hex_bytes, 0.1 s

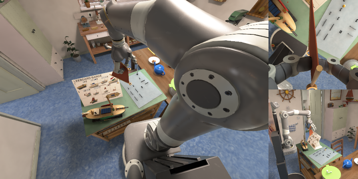R -67 399 440, 4 100 7, 50 -8 86, 0, tips 0 -12 157, 30 95 176, 0 7 159, -30 95 177. Camera 871, 0 82 58, 100 0 0

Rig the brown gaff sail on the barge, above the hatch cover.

8786D77DC80381C6E8FFF800800800800800800800800800800800800
